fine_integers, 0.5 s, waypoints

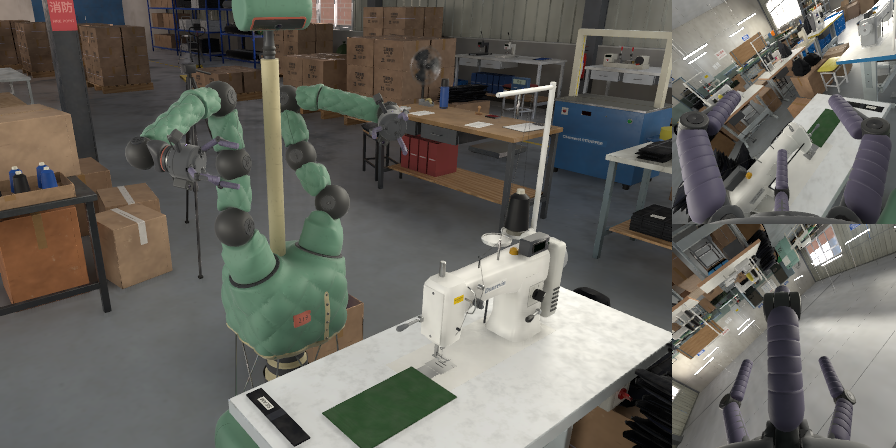R 323 -319 556, 84 54 -9, -54 84 7, 102. L 303 199 561, 78 -62 -7, -62 -79 -3, 102. Camera 1444 -875 913, -74 56 -37, 60 80 0
32284,-31944,55629,-4217,16258,4889,10194,30285,19883,56075,19096,-6868,17949,10199

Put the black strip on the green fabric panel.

32242,-31913,50462,-4217,16257,4881,10200,30279,19887,50960,19099,-6860,17950,10200
